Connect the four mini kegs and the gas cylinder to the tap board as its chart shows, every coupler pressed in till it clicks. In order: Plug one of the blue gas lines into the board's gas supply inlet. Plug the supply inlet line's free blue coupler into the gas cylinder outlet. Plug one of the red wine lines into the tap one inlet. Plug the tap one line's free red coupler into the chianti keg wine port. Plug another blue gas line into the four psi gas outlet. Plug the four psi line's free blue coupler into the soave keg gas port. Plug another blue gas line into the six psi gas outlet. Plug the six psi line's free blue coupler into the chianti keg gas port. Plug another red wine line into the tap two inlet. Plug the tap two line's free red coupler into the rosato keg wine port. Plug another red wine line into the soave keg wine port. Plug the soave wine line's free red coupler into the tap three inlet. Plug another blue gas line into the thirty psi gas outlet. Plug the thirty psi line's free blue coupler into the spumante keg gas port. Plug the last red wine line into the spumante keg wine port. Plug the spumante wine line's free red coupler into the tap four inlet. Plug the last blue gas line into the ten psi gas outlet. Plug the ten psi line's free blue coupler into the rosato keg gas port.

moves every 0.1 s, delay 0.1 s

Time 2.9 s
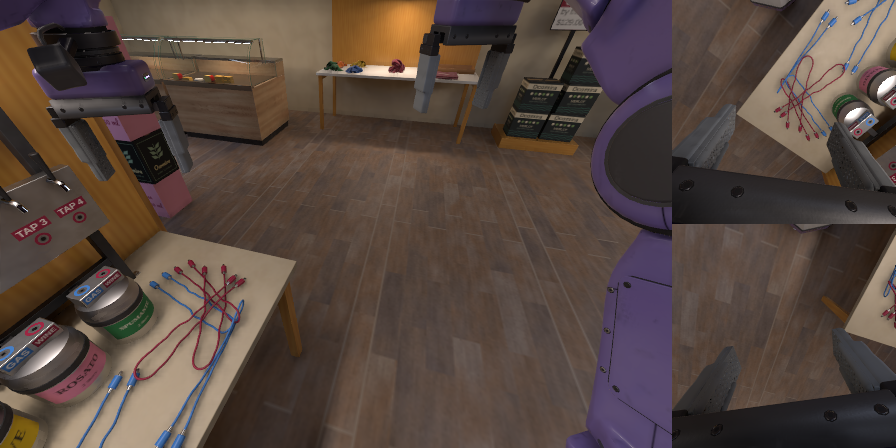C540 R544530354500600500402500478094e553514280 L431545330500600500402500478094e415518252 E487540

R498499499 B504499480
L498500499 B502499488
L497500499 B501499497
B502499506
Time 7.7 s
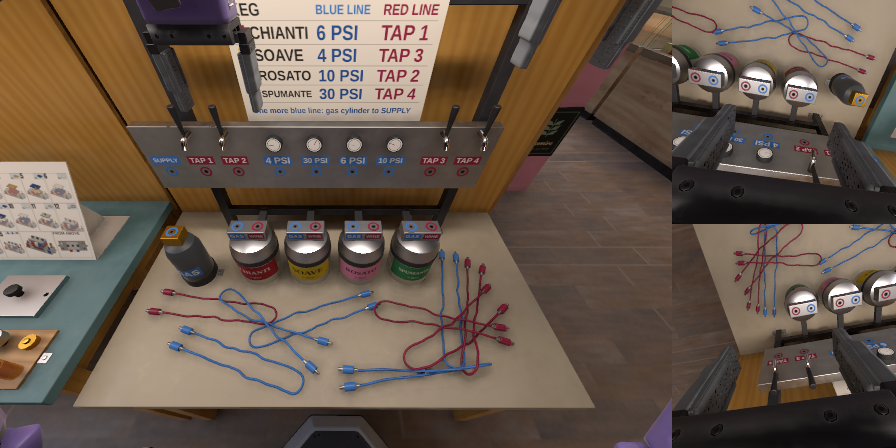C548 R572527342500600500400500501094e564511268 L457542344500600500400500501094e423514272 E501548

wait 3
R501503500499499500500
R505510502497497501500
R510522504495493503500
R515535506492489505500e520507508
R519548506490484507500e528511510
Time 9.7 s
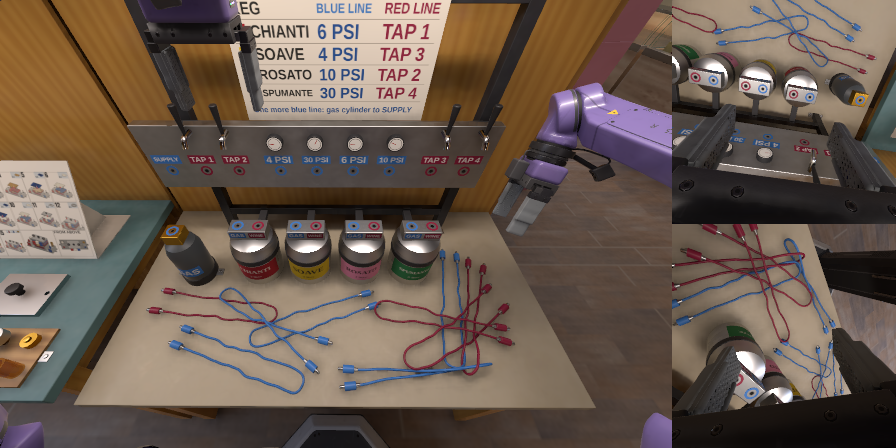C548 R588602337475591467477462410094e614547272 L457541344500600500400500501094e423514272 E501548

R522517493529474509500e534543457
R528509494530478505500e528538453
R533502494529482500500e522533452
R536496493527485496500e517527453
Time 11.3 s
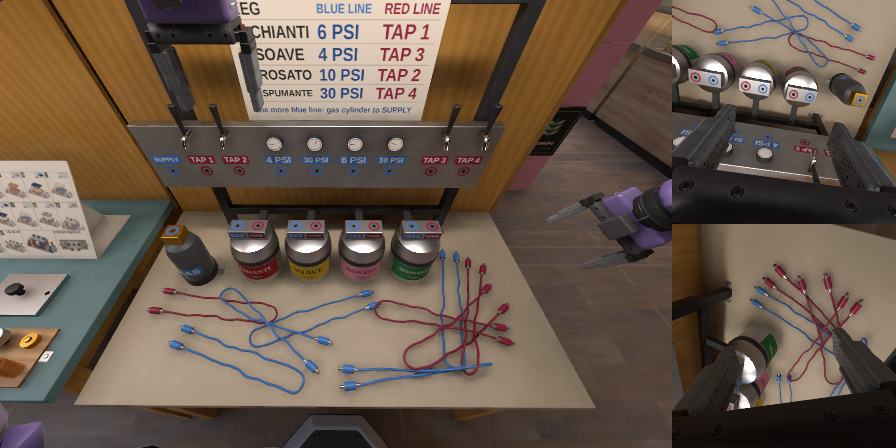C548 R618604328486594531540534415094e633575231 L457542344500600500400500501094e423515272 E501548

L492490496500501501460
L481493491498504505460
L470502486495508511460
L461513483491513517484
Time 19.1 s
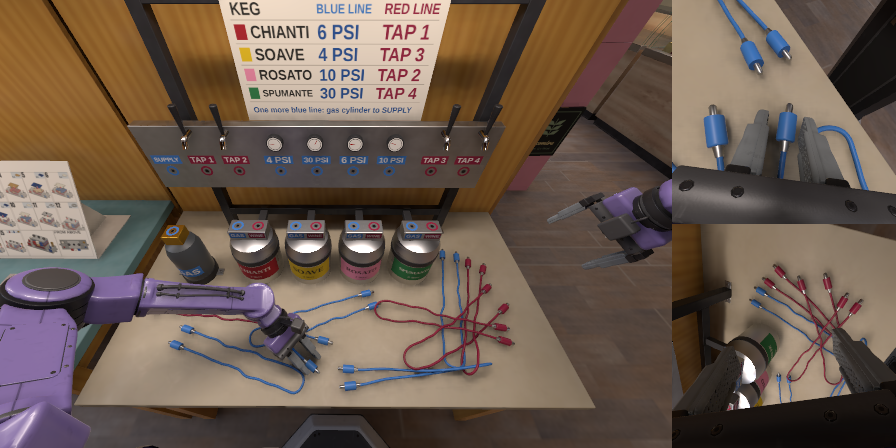C548 R619604328486594531540534415094e633575231 L483681290556571457440500420032e392590288 E501548

L500506500
L500506500
hold
L500500500
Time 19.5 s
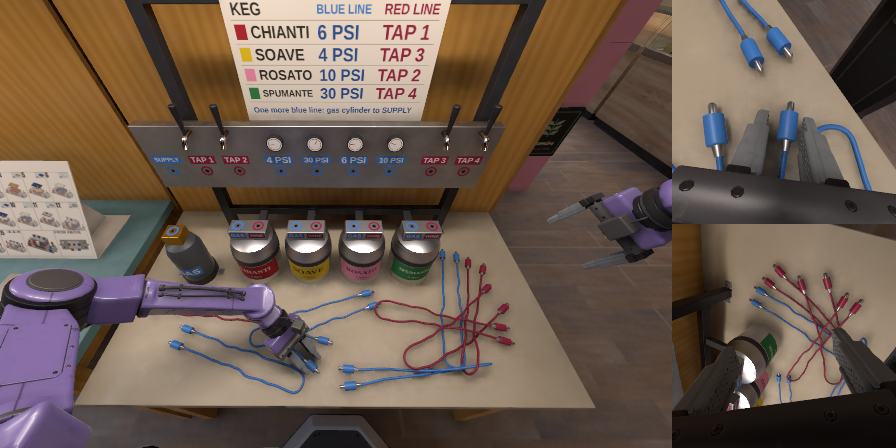C548 R619604328486594531540534415094e633575231 L484682291557571457440500420032e392590289 E501548

hold
hold
hold
hold
hold
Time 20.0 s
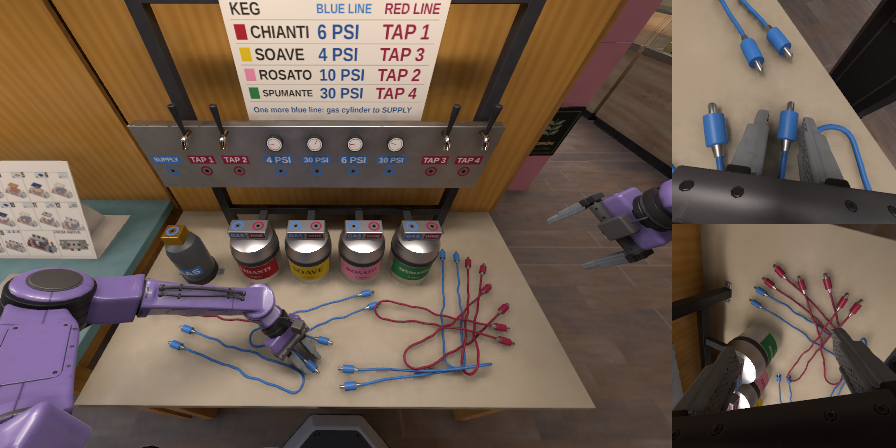C548 R619604328486594531540534415094e633575231 L484682290556571457440500420032e392590289 E501548

L500499499
L500498499500500500468
hold
hold
hold
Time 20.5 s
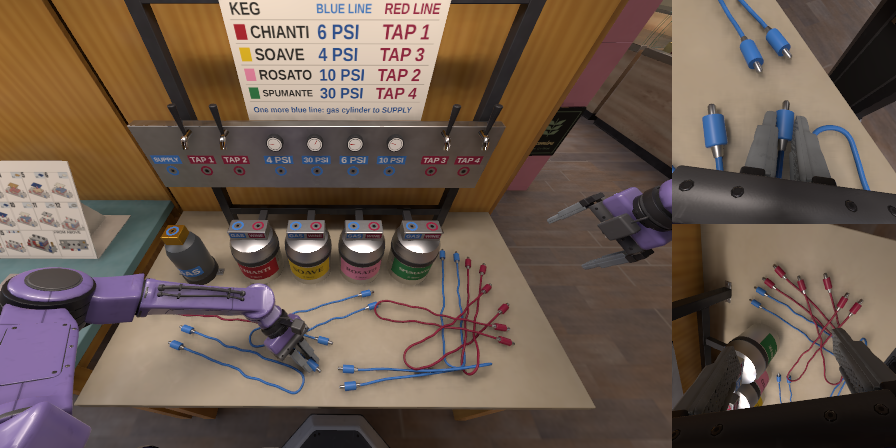C548 R619604328486594531540534415094e633575231 L484681290556571457440500420017e392590288 E501548

hold
hold
L499492499
L499483499500501500500
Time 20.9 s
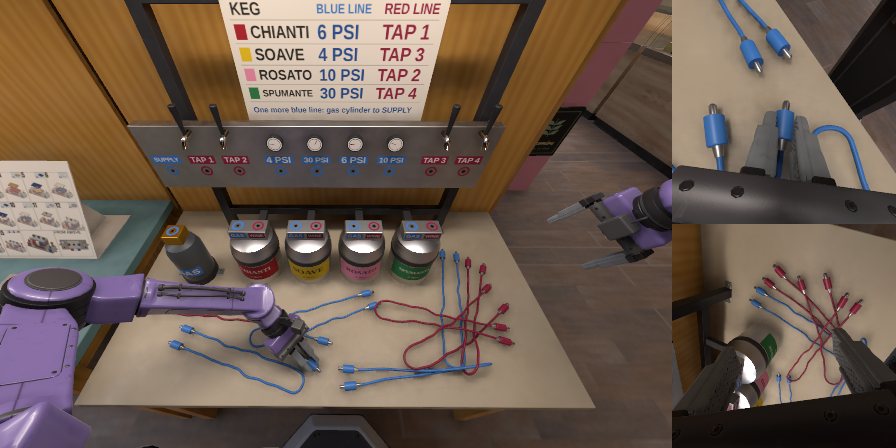C548 R619604328486594531540534415094e633575231 L484681290556571457440500420017e392590288 E501548

L496470497502504499500
L492462495505508498500
L486461493511516496500e480477486
L481466493516523494500
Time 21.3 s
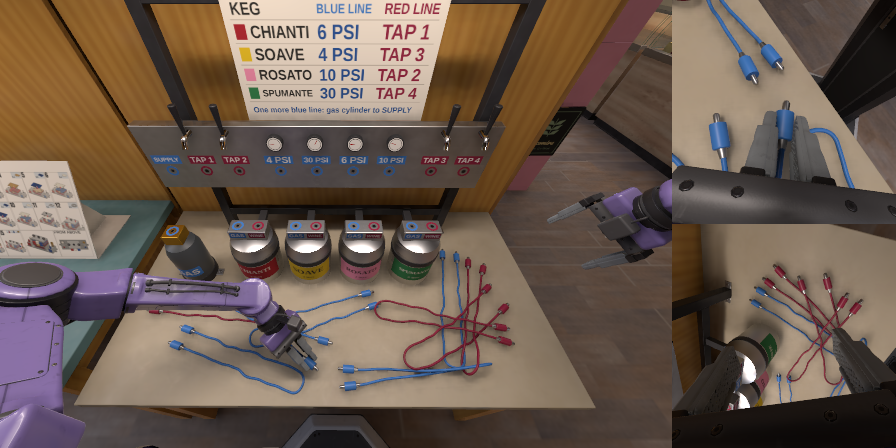C548 R619604328486594531540534415094e633575230 L482672289555571457436503423017e389584287 E501548

L477472493518529493500
L475475495519531493500
L473478496519532494500
L472480496518533494500e486491480
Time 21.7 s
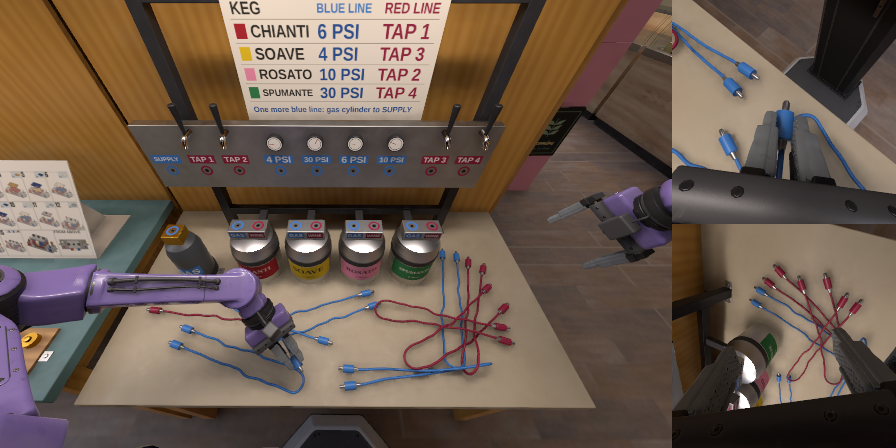C548 R619604328486594531540534415094e633575231 L475661287547577457417523449017e382577281 E501548

L471482498518533494500
L470483499517533494500
L469483501516534495500
L468484502516534496500
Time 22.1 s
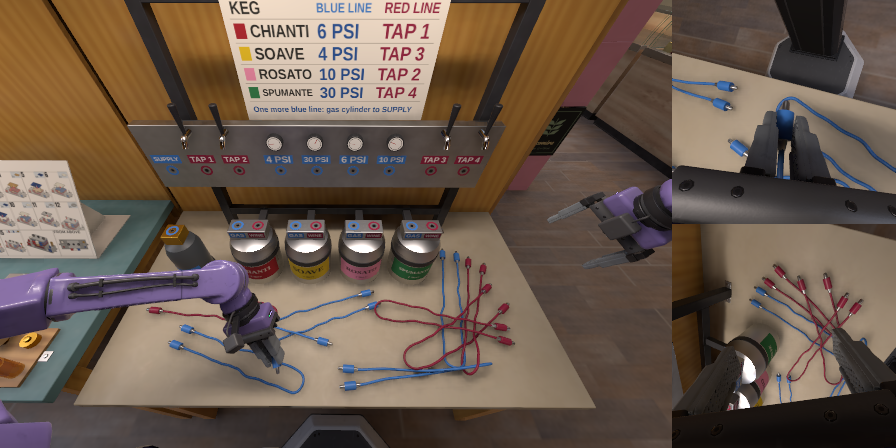C548 R619604328486594531540534415094e633575231 L463653286535584459407538498017e375573271 E501548

L467485504515535496500
L466485506515535497500
L465485507514535498500
L464486509514535498500
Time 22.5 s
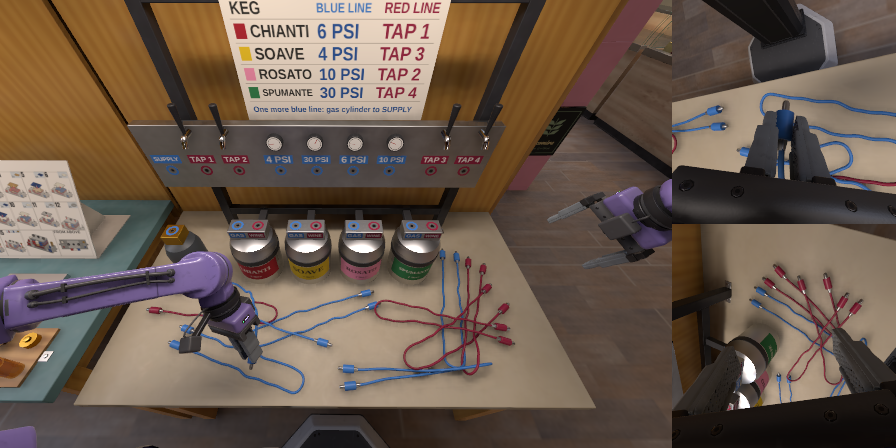C548 R619604328486594531540534415094e633575231 L451647287523590464418538544017e371571263 E501548

L463486512513535499500
L463486514512535500500
L462485516512535501500
L462486518512536502500
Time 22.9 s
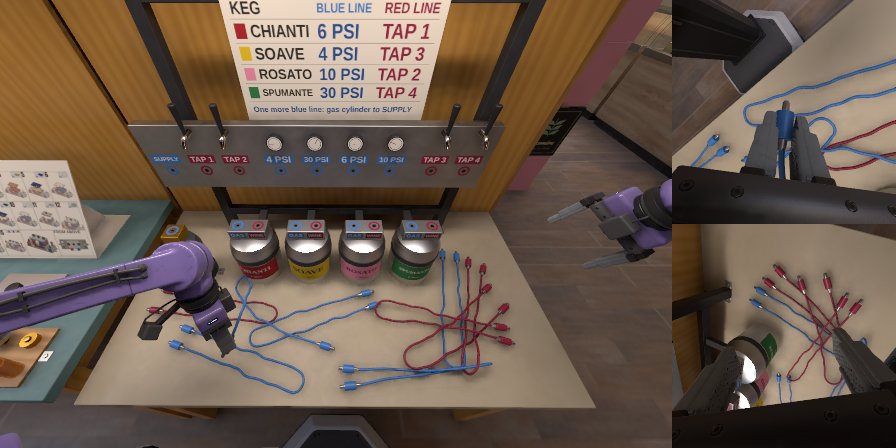C548 R619604328486594531540534415094e633575231 L440643291512595471442530575017e368571257 E501548

L461485521512536503500
L461485523512535504500
L461484526512534504500
L462484529512534505500
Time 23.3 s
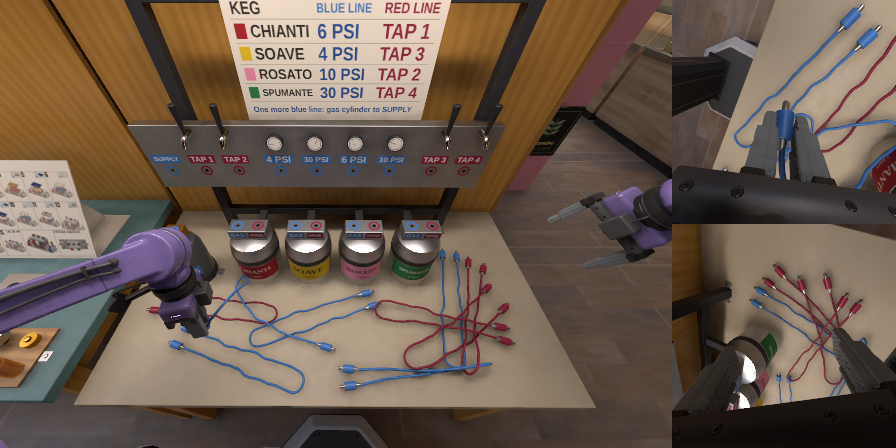C548 R619604328486594531540534415094e633575231 L424637299498599485485514598017e366572248 E501548

L462483532512534506500
L463482534512534507500
L464480537513533507500
L465480539513533508500
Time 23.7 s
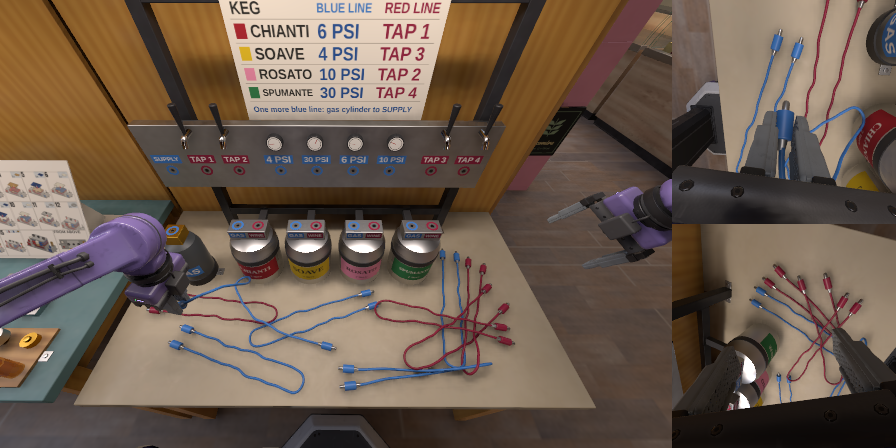C548 R619604328486594531540534415094e633575231 L411630310489599503526500597017e365574243 E501548

L467479542513532509500
L468478544514532509500
L471477547514531509500
L472476548515531510500
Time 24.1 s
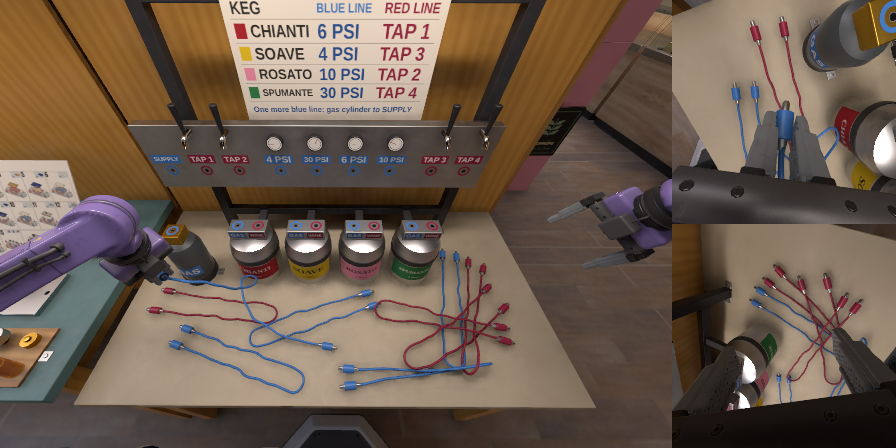C548 R619604328486594531540534415094e633575231 L399623325484596524562490578017e365574240 E501548

L475476550515530510500
L477475553515530510500
L479475556515529510500
L482476559515529510500
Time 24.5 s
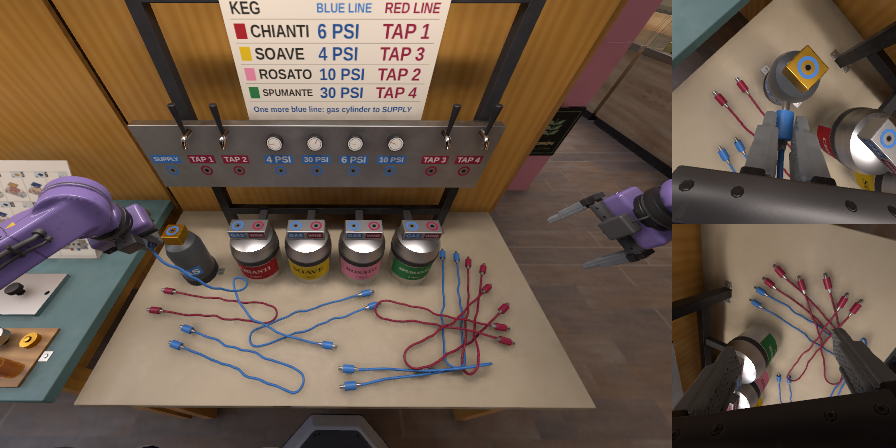C548 R619603328486594531540534415094e633575231 L391614344486588546587489547017e365573243 E501548

L485479562515527510500
L488482564514526510500e505490528
L493488562513522509500
L497493556510517507500
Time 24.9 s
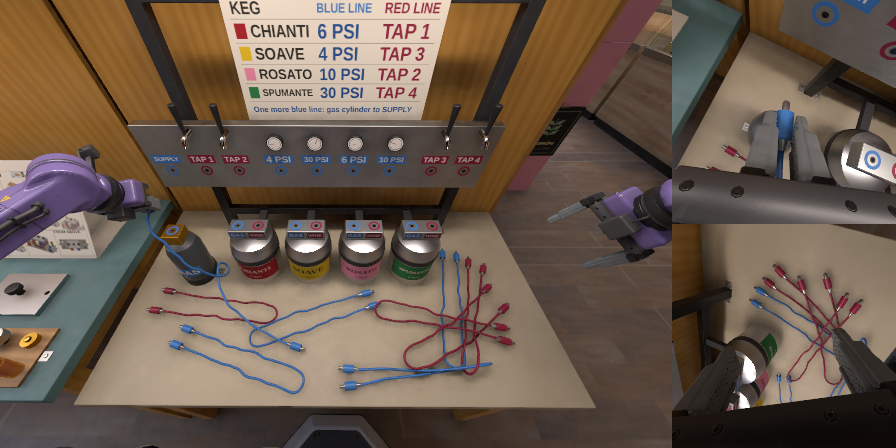C548 R619604328486594531540534415094e633575231 L386607366495577563599495515017e367569252 E501548

L501497545508512504500
L502499533505508503500
L501500519
hold
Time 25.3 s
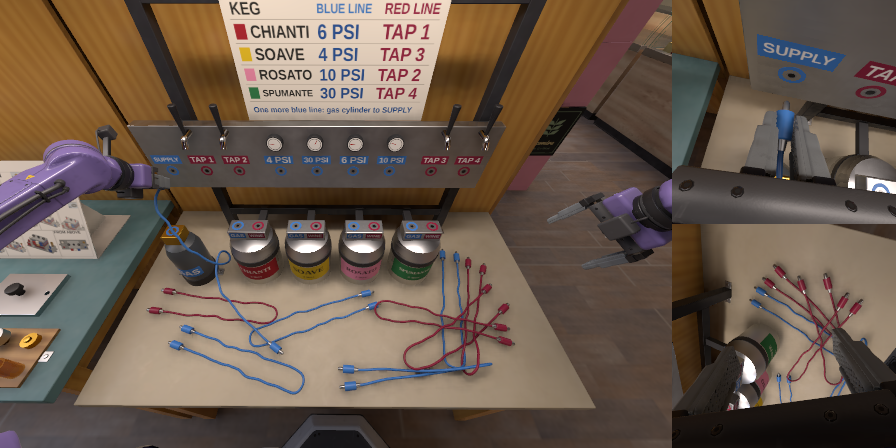C548 R619604328486594531540534415094e633575230 L386606381500572570600500500017e370567261 E501548

L499500502501500500500
L500500500
hold
hold
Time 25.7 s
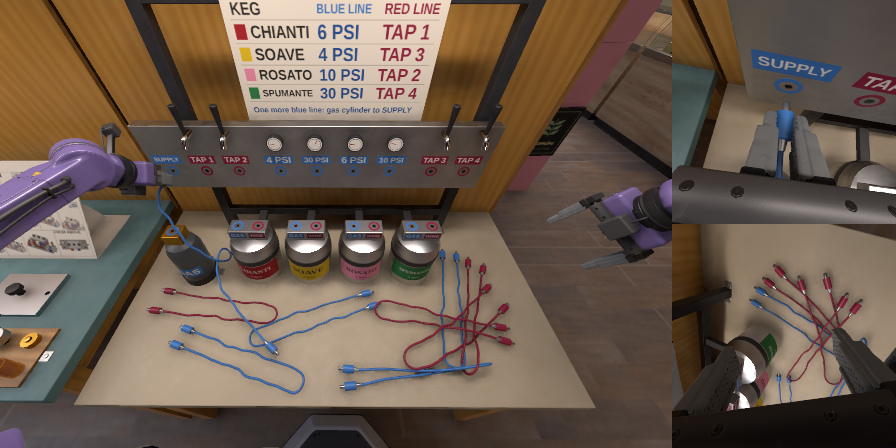C548 R619604328486594531540534415094e633575231 L386606382500571571600500499017e370567261 E501548

hold
L500500505
L500500510
L501500513
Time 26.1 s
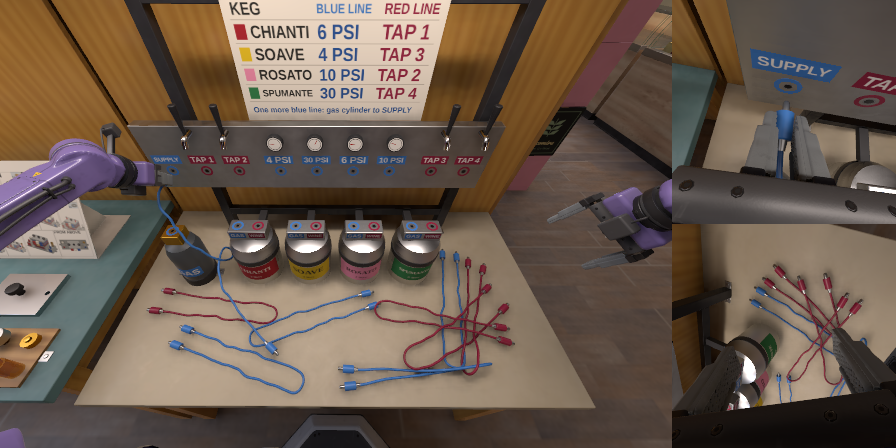C548 R619604328486594531540534415094e633575231 L386606383501571571600500499017e371567263 E501548

L501500511
L500500508
L500500505
L499500505
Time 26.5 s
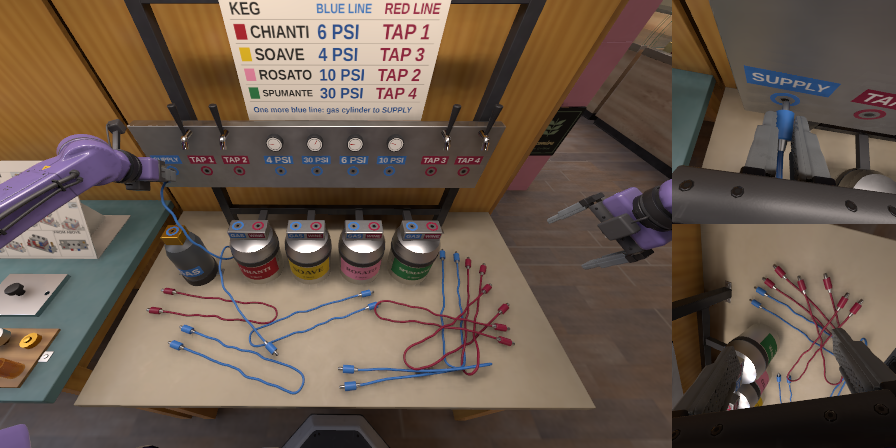C548 R619604328486594531540534415094e633575230 L386606387501571571600500499017e372566265 E501548

L500500505
L501499505
hold
hold
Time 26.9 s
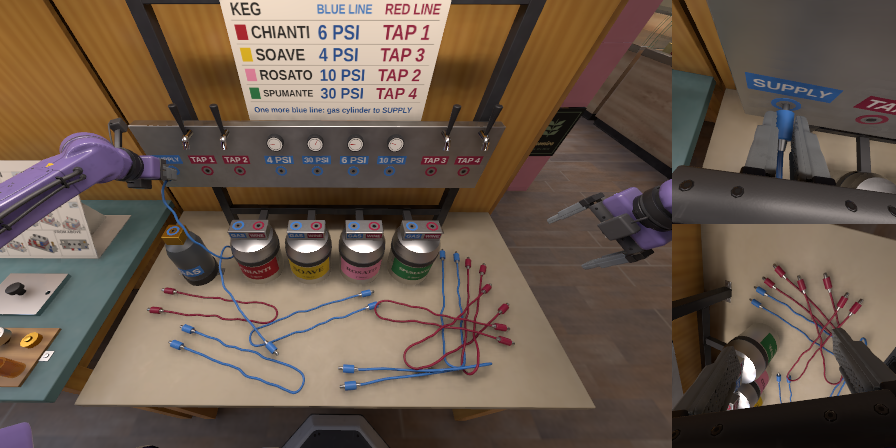C548 R619604328486594531540534415094e633575231 L386606389500571570600500499017e373566267 E501548

hold
L501500505
L501500507502501500500
L501500509
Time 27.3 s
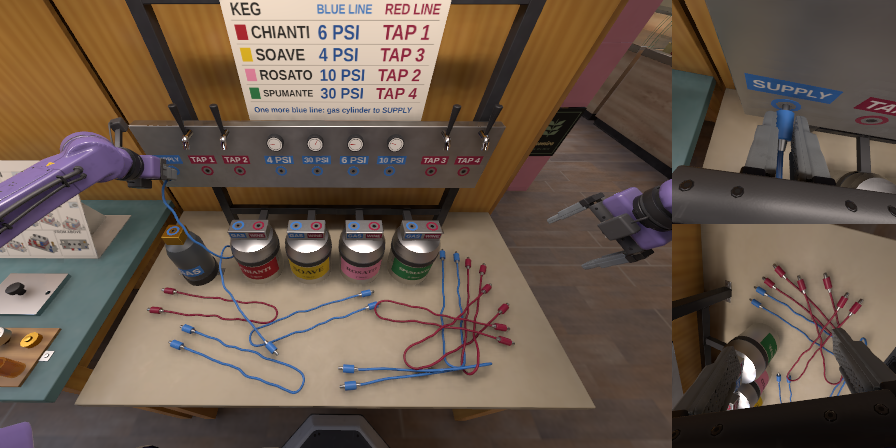C548 R619604328486594531540534415094e633575231 L386606389500571570600500499017e373566268 E501548

L502500509
L502500511502500500500
L503500513503500500500
hold
